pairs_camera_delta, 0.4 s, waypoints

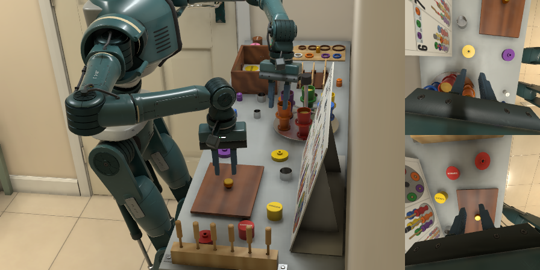R 56 83 1541, 8 85 52, -100 5 8, 29. L 216 -87 1796, -3 95 31, -93 -14 35, 29. Base. Camera 1009, -8 -85 -52

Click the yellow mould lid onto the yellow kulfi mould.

R: position x=-51 y=+69 z=-58 rotation rx=+1.5 ry=+16.2 rz=+10.1 | L: position x=+4 y=+72 z=-9 rotation rx=-4.2 ry=-11.3 rz=-5.8 | base forward=+0 left=+0 turn_left=+0.0
